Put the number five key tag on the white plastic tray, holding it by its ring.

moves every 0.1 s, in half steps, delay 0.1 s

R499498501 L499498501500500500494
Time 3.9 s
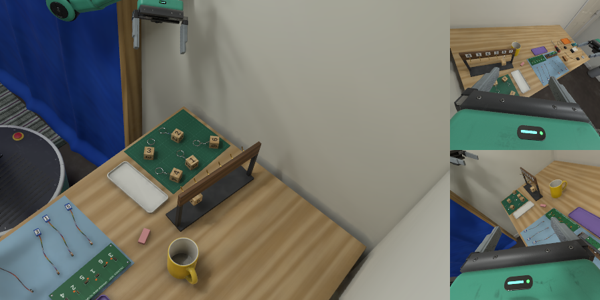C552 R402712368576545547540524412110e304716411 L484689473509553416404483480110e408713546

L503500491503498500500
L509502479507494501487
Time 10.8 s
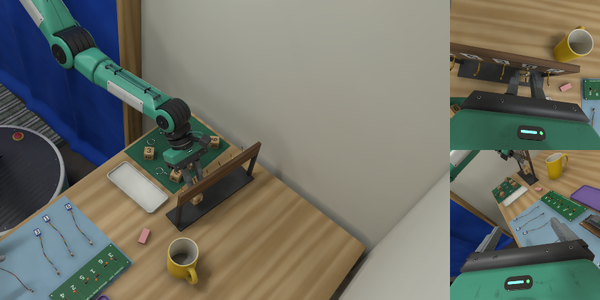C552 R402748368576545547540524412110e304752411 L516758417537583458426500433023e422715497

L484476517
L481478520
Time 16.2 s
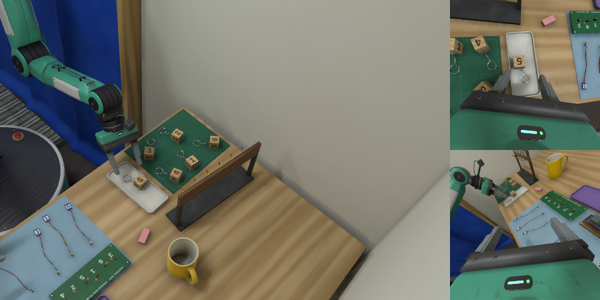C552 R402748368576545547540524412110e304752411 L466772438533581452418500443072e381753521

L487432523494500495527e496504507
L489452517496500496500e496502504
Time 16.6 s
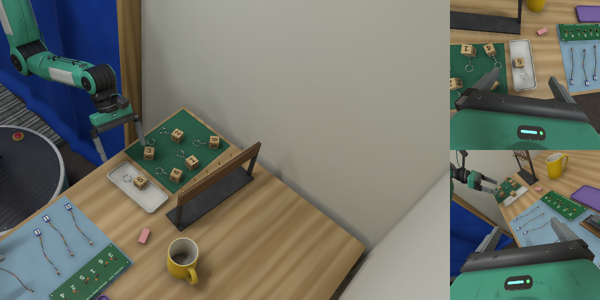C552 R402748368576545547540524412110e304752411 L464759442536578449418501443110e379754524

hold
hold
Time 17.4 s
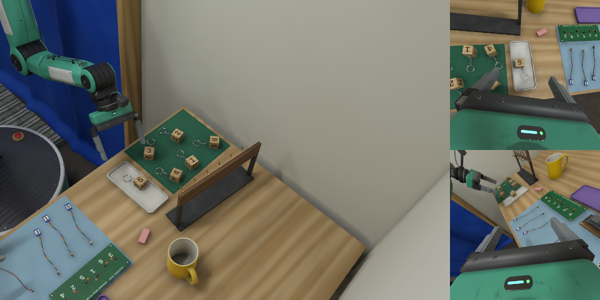C552 R402748368576545547540524412110e304752411 L464758442536578449418501443110e379754524

hold
hold
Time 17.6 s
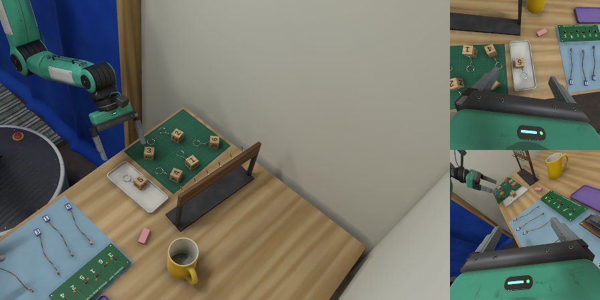C552 R402748368576545547540524412110e304752411 L464758442536578449418501443110e379754524

done
